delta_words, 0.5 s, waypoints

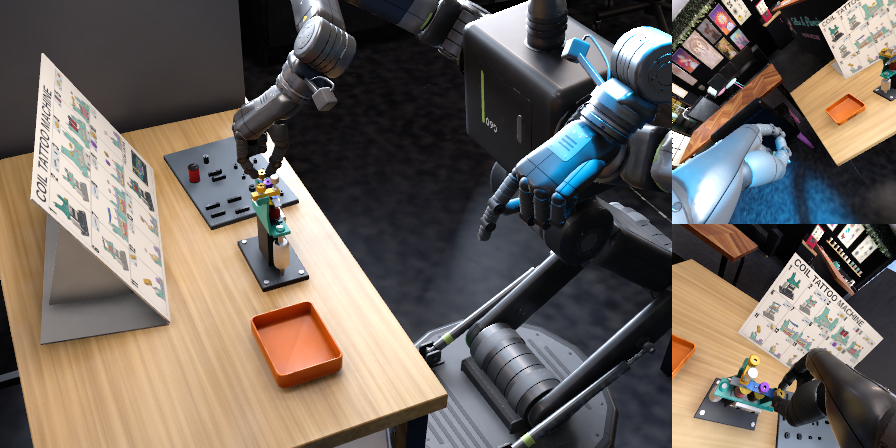R -114 781 1124, 0 100 1, -98 0 -19, 0, tips 17 36 124, 16 59 124, 7 44 64, -10 41 57, -22 41 52. L 236 635 802, 0 100 0, 90 0 43, 0, tips 33 -78 95, 28 -110 121, 6 -40 64, -10 -38 59, -22 -38 54. Base. Camera 1798, 0 62 78, 100 0 0

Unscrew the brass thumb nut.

R right 0 ccw 61 close 1t498511496i502490496m500501499r499503498l500500500 L right 0 tipaway 0t500500501i500500500m500500500r500501500l500500500 B500500500
